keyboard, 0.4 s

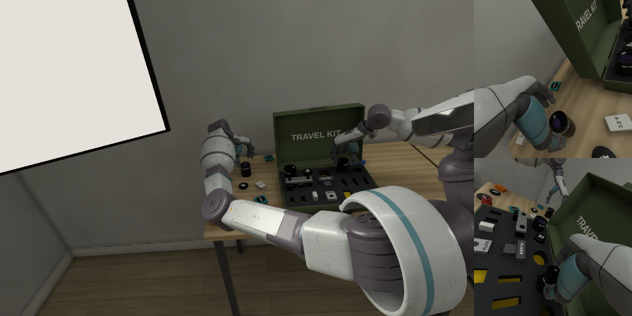R 403 688 1034, -1 100 0, -85 -1 53, 26, tips 21 26 153, 22 89 155, 9 55 79. L -57 700 1166, 1 100 0, -62 1 -78, 77, tips 22 -9 153, 34 -107 154, 9 -106 154. Base. Camera 1601, -7 51 86, 99 14 0

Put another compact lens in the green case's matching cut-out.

R> f19 x15
